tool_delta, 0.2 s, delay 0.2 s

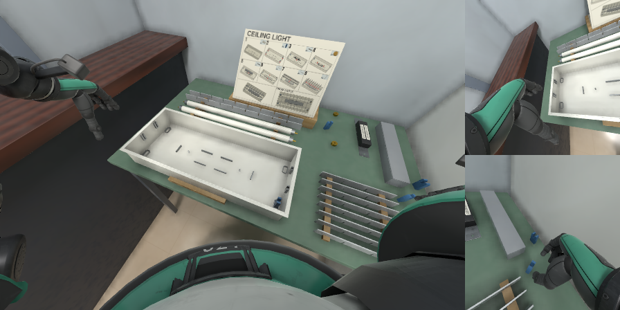R 626 475 185, -7 95 29, 97 0 24, 24, tips 15 20 124, 15 74 125, 6 44 74, -10 40 66, -21 39 59. L -339 285 325, 0 100 0, 13 0 -99, 96, tips 15 12 123, 21 -106 124, 4 -106 125, -13 -107 122, -28 -104 102. Base. Head -7 51. Camera 557, 1 81 59, 100 -1 0

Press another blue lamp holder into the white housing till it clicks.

R502502538500500500499t500500500i500500501m500500500r500500500l500500500 L500500500 B500500500
